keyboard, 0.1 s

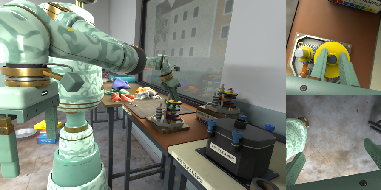R -193 172 270, 0 100 0, 4 0 -100, 110. L 184 187 814, 45 87 21, 42 0 -91, 22. Base. Camera 338, 1 21 98, 100 -6 0

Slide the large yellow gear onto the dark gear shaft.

L> f5 x22
